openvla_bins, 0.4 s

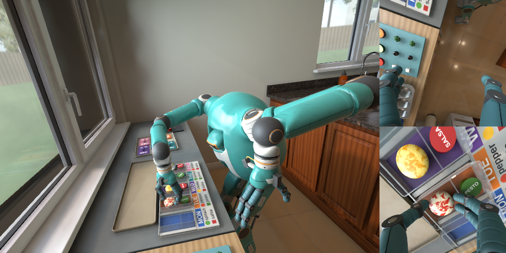R -84 317 807, 13 94 33, 90 3 -43, 48, tips 0 -35 145, 12 28 146, -12 31 147. L 211 232 516, 11 94 33, 91 -22 34, 126, tips 0 83 141, 12 -82 142, -12 -82 142. Base. Camera 604, -9 -94 -34

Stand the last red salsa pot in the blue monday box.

127 121 126 128 128 128 98 128 130 128 128 130 128 128 128 128 128 128 128 128 128 128 255 128 128 128 128 128 128 128 128 128 128 128 128
